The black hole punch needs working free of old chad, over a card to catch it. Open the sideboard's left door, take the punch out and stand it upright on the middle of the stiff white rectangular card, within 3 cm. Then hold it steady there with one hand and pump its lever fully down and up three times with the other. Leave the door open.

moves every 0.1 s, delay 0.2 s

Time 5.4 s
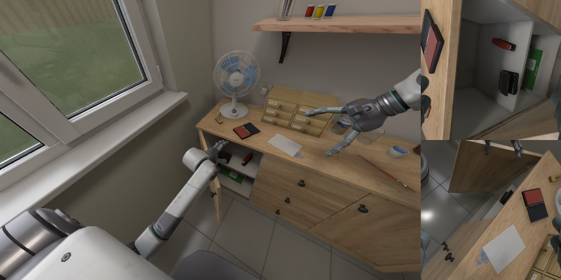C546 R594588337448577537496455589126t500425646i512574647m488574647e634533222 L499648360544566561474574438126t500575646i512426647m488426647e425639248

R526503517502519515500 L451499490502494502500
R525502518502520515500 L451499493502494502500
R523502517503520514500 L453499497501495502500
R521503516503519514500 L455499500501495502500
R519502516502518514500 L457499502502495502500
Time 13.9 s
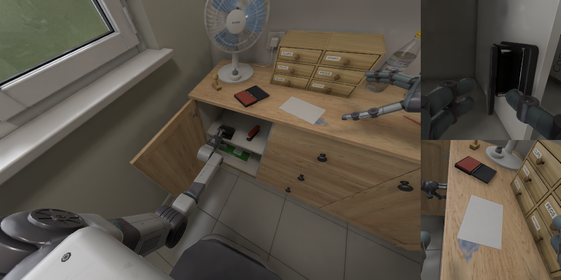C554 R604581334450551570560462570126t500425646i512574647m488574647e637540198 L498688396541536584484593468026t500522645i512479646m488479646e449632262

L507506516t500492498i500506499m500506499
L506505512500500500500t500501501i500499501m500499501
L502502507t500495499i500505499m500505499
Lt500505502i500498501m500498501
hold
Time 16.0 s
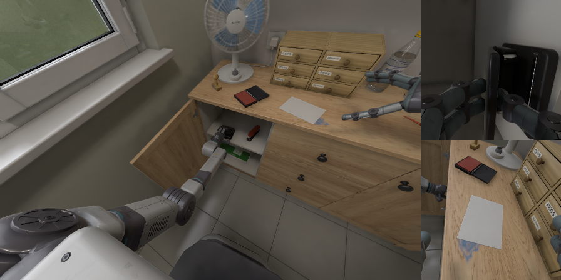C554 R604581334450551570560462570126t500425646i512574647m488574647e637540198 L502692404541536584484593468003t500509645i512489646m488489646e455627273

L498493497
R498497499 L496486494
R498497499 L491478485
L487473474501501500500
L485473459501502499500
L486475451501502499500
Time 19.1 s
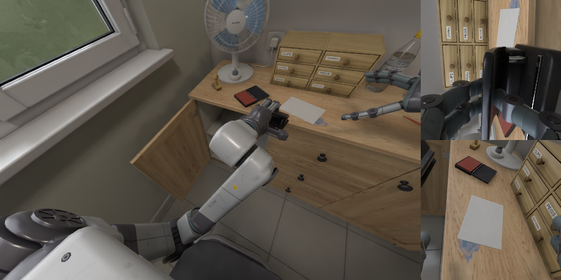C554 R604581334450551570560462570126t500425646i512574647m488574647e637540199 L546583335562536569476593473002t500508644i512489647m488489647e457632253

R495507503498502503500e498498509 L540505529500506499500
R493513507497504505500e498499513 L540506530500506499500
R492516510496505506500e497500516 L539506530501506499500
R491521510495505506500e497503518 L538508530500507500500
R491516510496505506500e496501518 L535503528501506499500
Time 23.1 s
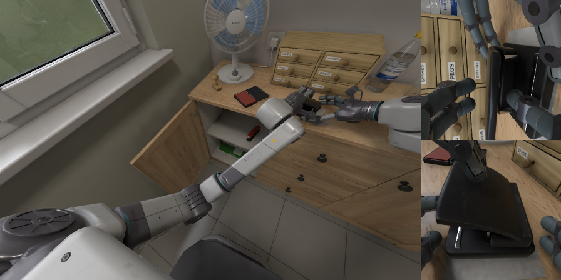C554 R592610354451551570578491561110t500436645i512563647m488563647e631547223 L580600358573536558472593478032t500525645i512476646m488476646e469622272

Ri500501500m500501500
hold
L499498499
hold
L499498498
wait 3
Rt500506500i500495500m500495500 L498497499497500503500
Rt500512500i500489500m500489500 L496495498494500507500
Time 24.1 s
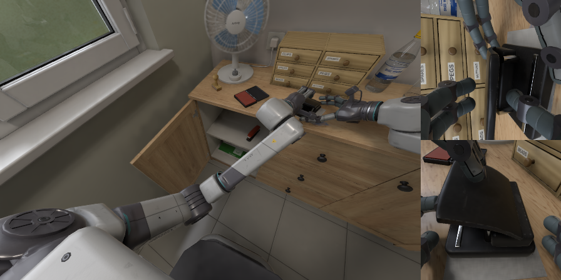C554 R592610354451551570578491561113t500434645i512564647m488564647e631547223 L580600358573536558472593478032t500525645i512476646m488476646e469622272

Rt500512500i500488500m500488500 L495492497490500512500
Rt500508500i500489500m500489500 L494492496487500516500
Rt500498501i500501500m500501500 L494491495486500518500e515474532
Rt500506502i500494501m500492501 L494492495486500518500e513472533
Rt500520501i500485500m500482500 L493494496488500515500e513474525
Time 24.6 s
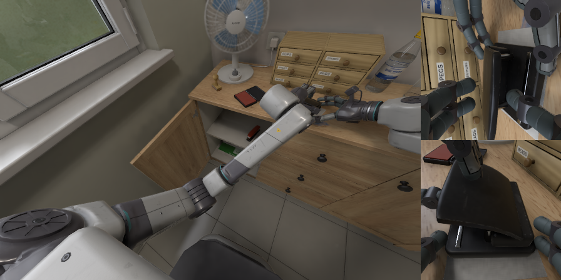C554 R592609354451551571578491561093t500444646i512551647m488555647e630547223 L578598356563560550453580463033t500525645i512476646m488476646e476614280

R498498499t500531498i500477499m500475499 L495493496491500511500
Rt500529498m500475499 L497496497495500506500
Rt500534495i500476497m500470497
hold
hold
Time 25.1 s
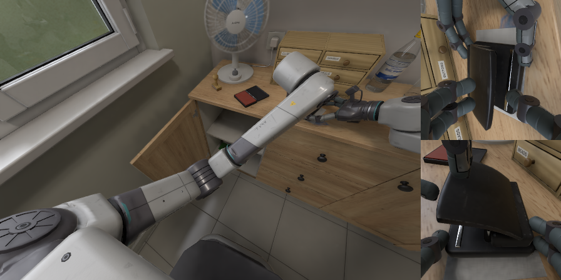C554 R592609354451551570578491561088t500446646i512548647m488553647e630546223 L576597354551576541441565453033t500525645i512476646m488476646e480606287

R499500499 L498505500
R499501499 L498512499
L497521498
Rt500532497i500477498m500471498 L496523497
L495525497m500501500
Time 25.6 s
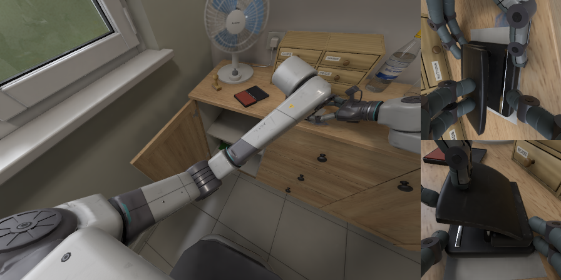C554 R593609354451551571579491561087t500446646i512548647m488553646e631547223 L576601354552575541441566454033t500525645i512475646m488475646e479608286

L497522498i500503500m500503500
L499519500i500506500m500505500
R498502499 Li500508500m500508500
Li500509500m500509500
Rt500531497i500478498m500472498 Li500510500m500510500
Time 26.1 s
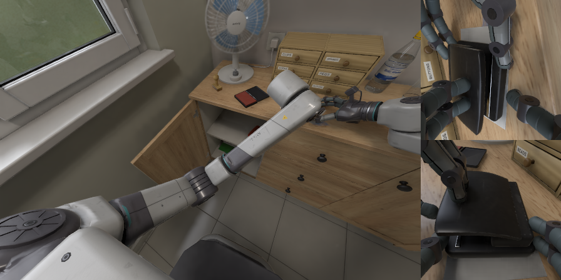C554 R593610355451551571579491561087t500446646i512548647m488553646e631547224 L575605354553573543443569455038t500525645i512471646m488471647e476613284

Li500511500m500511500
L501511502i500511500m500511499
L502505503i500512499m500512499
L503497503i500512499
L504488504i500511499m500511498
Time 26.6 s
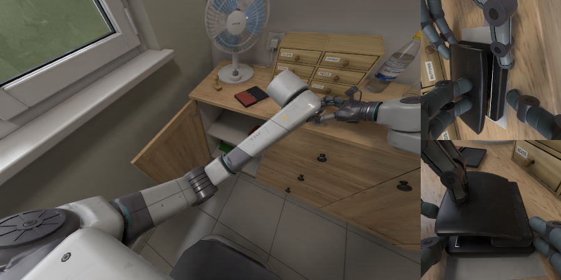C554 R593610355451551571579491561088t500446646i512548647m488553646e631547224 L576604354553573543443568455034t500525645i512474647m488474647e477612285

R499501499 L503483503i500511498m500510498
L501484501i500509498
L499487499
Li500503499m500502499
Rt500530497i500479498 L499499499i500495500m500495500
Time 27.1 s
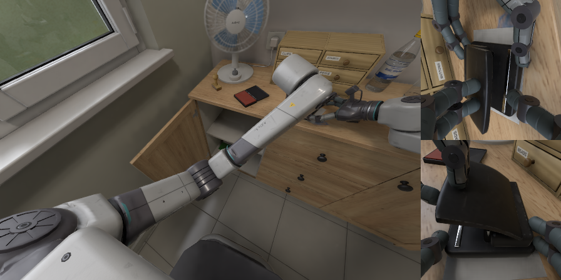C554 R592609354451551571579491561088t500446646i512548647m488553646e631547223 L576597354551575541441566453024t500525645i512484646m488484646e480607287

Rm500473498 L498508500i500493501m500493501
L497517499i500493501m500493501
L496524497
L496526497i500498500
L497525498
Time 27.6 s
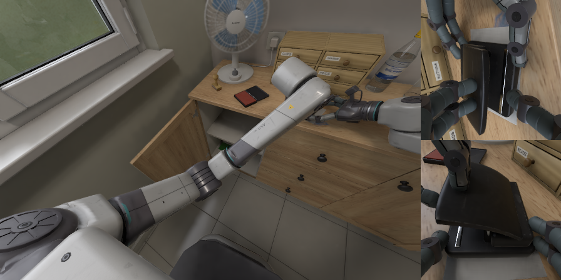C554 R593610354451551571579491561088t500446646i512548647m488553646e631547223 L576603354552574542442567454034t500525645i512474647m488474646e478609286

L498522499i500503500
R498501500 Li500505500m500505500
L501512502i500507500m500507500
L502505503i500509500m500508500
L504496504i500510500m500509500
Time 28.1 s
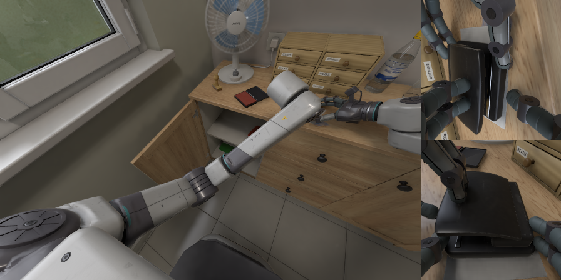C554 R593610355451551571579491561088t500446645i512548647m488553646e631547224 L575605354553573543443568455038t500525645i512471646m488471646e476613284

R498501499 L504487504i500510500m500510500
L504483503i500510500m500509500
L501484501m500508499
R499501499 L499487500i500507499
Rt500529498i500480499m500474499 Li500501499m500500499
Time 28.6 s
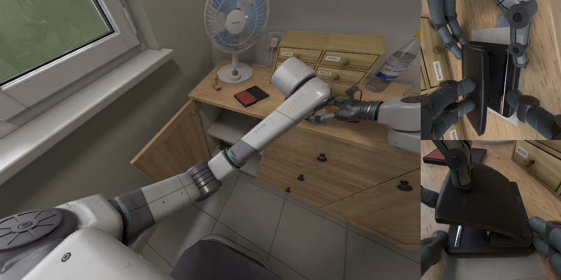C554 R592609354451551571579491561088t500446645i512548647m488553646e630547223 L576599355551575541441566453029t500525645i512479647m488479647e480607286

L499499499i500496499m500496500
L499509499i500495500m500495500
L498517499i500496500
L496524498
L495526497i500499500
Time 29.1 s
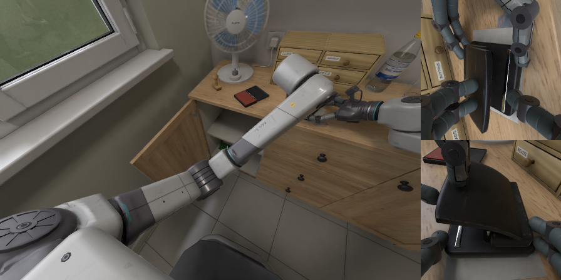C554 R593609354451551571579491561088t500446645i512548647m488553646e631547223 L576601354552575541441566454032t500525645i512476646m488476646e479608286

L496525497
L498522499m500503500
Rt500530497i500478498m500472498 L499518501i500506500m500505500
R498501499 L501513502i500508501m500507501
L502505503i500509500m500508500
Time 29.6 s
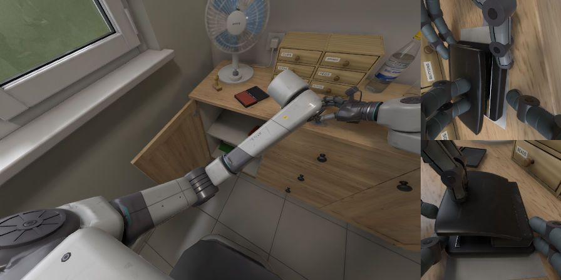C554 R593610355451551571579491561088t500446645i512548647m488553646e631547224 L575605354553573543443568455038t500525645i512470646m488471646e476613284

L503496504i500510500m500509500
L504487504i500510500m500510500
L504483504i500510499m500510500
L501483502i500509499
R499501499 L499487500
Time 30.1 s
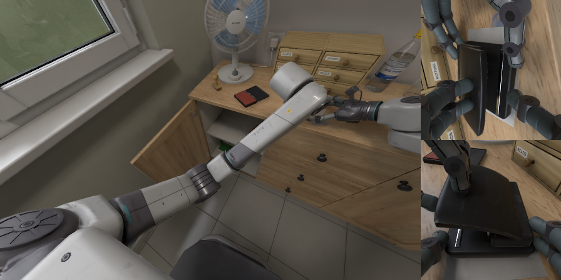C554 R592609354451551571579491561088t500446645i512548647m488553646e631547223 L576600355552575542441567454032t500525645i512476647m488476647e479608286

Li500500499m500501499
Li500496500m500496500
Li500495500m500495500
hold
Li500498500
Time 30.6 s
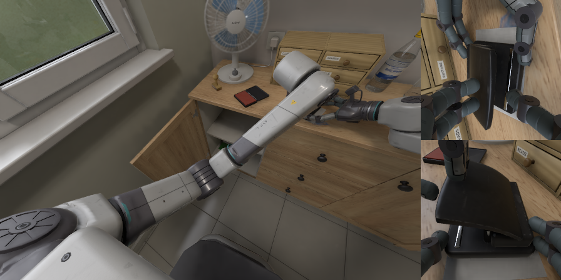C554 R592609354451551571579491561088t500446645i512548647m488553646e631547223 L576597355551575541441566453030t500525645i512479646m488478647e481606287

Lm500499500
Rt500529498i500480499m500473499 Li500499500
L499500499
hold
hold
hold
R499498499500500500500
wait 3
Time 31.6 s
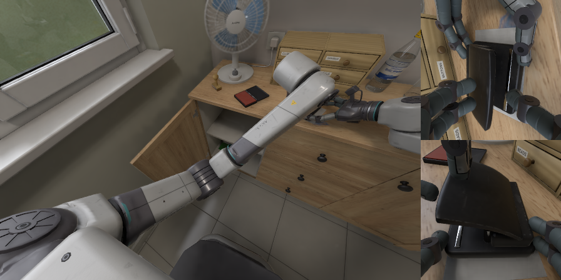C554 R592609354451551571579492561088t500446645i512548647m488553646e631547223 L576597354551575541441566453032t500525645i512476646m488476647e481606286

Rt500520500i500486499m500482500 L493496496t500504500i500496500m500495500e493500506
Rt500505500i500497500m500496500 L487493491t500510500i500490500m500490500e486502510
Rt500499500i500501500m500501500 L478488486t500513500i500486500m500486500e483507506
Rt500499500i500502500m500502500 L472483482501500499500
Rt500499500i500502500m500502500 L468474481502500496500i500494500
